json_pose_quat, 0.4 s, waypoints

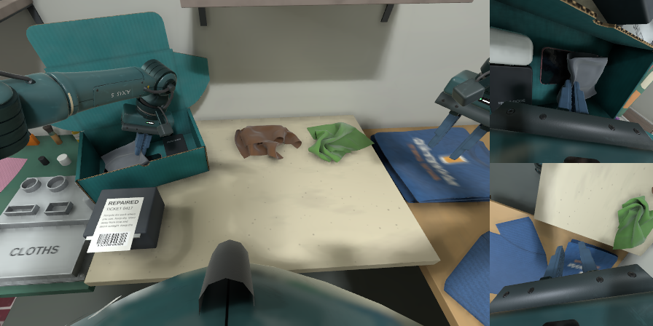R 404 -393 194, 1 1 -100, 83 55 1, 28. L 570 248 53, -15 44 -89, -29 84 46, 3. Base. Head -3 48. Camera 108 -4 499, 67 -4 -74, -5 -100 0
{"right": {"position": [0.404, -0.393, 0.194], "rotation": [0.001, 0.472, 0.882, 0.004], "gripper": 0.028}, "left": {"position": [0.570, 0.248, 0.053], "rotation": [0.036, 0.163, -0.958, -0.234], "gripper": 0.003}, "base": [0.000, 0.000, 0.000], "head": [-0.053, 0.838]}

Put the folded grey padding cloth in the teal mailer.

{"left": {"position": [0.574, 0.235, 0.038], "rotation": [0.042, 0.162, -0.947, -0.273], "gripper": 0.001}}
